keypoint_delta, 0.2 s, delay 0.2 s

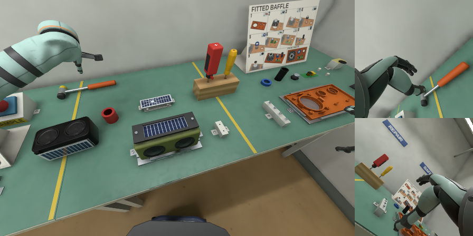R 456 313 195, -24 57 78, -16 -82 55, 81, tips 13 -21 97, 18 100 98, 3 100 99. L -384 278 470, -35 92 18, 42 33 -85, 40, tips 13 -13 105, 18 -66 105, 4 -66 105. Base. Head 2 37. Camera 435, -1 80 61, 100 1 0

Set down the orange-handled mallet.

R500500500t499499500i500500500m500500500 L500499496501499502501498502t500500500i500500500 B500500500
